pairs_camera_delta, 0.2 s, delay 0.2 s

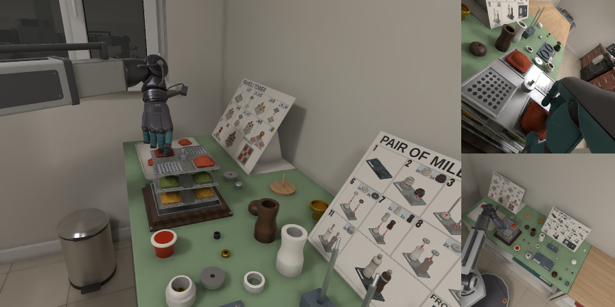R -182 -4 774, -8 90 43, 32 43 -84, 26, tips 16 17 107, 16 79 105, 7 36 86, -8 32 78, -18 32 70. Base. Camera 452, 4 -92 -40

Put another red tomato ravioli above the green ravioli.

position x=-3 y=-23 z=+2 rotation rx=+0.4 ry=-6.5 rz=-2.4 thumb thumb_x=+0 thumb_y=+0 thumb_z=+0 index index_x=+0 index_y=+0 index_z=+0 middle middle_x=+0 middle_y=+0 middle_z=+1 ring ring_x=+0 ring_y=+0 ring_z=-1 little little_x=+0 little_y=+0 little_z=+1
